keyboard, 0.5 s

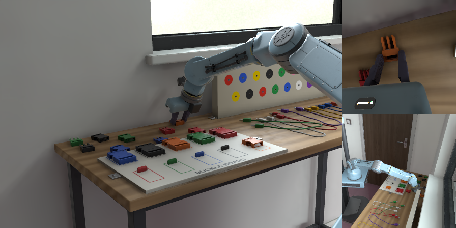R 30 341 1320, -27 86 42, 84 0 54, 33. Base. Camera 1160, -1 24 97, 100 3 0

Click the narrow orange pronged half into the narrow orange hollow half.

> d18 r38 s27 x10
